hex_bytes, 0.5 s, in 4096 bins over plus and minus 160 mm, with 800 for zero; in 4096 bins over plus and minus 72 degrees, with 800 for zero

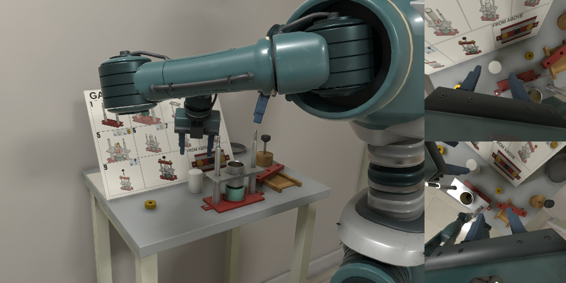R 133 257 997, -20 98 7, 11 -5 99, 48. L -32 346 950, -4 93 38, 100 3 1, 60. Base. Camera 473, 1 32 95, 100 -3 0

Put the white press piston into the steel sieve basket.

50DB3BB009108224979037BA80F9147F07DC7B2739800800800
